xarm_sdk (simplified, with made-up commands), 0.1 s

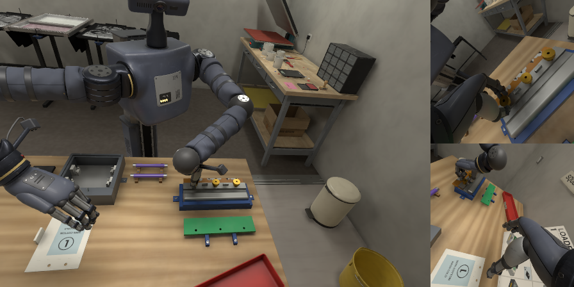R 329 -461 196, 0 0 -100, 80 60 0, 96, tips 15 -12 123, 21 106 124, 4 106 125, -13 107 122, -28 104 102. L 380 -95 67, 0 0 -100, 56 -83 0, 22, tips 15 -28 124, 24 -64 126, 7 -64 126, -10 -40 66, -21 -39 60. Base. Camera 733 -495 670, -46 64 -61, 74 66 13
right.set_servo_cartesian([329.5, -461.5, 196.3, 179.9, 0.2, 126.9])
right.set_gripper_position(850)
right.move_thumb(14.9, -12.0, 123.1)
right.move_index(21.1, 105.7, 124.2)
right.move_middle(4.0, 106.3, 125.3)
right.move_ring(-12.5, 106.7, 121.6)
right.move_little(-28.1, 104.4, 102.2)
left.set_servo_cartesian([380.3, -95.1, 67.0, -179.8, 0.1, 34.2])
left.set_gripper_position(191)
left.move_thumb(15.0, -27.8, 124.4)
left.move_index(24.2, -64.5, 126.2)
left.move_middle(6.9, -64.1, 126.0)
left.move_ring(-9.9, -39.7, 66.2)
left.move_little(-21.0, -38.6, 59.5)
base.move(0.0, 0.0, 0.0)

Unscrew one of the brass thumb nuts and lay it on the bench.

right.set_servo_cartesian([329.6, -461.4, 196.3, 180.0, 0.2, 126.9])
left.set_servo_cartesian([380.5, -95.4, 66.6, -179.9, 0.1, 34.2])
left.set_gripper_position(65)
left.move_thumb(15.5, -29.5, 123.5)
left.move_index(23.6, -61.2, 125.1)
left.move_middle(6.3, -63.0, 125.1)
left.move_ring(-10.2, -40.2, 66.5)
left.move_little(-20.9, -39.1, 59.0)
